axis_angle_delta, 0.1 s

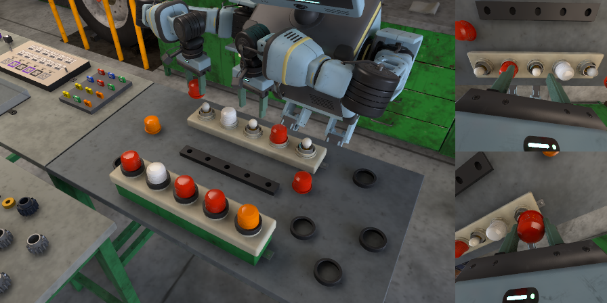R 351 -256 140, 0 -1 -100, -16 -99 1, 48. L 372 -27 164, 1 -1 -100, -15 -99 0, 66. Base. Camera 1087 436 816, -56 -44 -70, -58 81 -4

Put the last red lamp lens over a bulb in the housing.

right position: -0.4 2.6 -2.7; rotation: 0.97 0.24 -0.01 0.3; gripper: 4.4
left position: 1.4 4.8 -0.6; rotation: 0.69 0.16 0.71 0.6
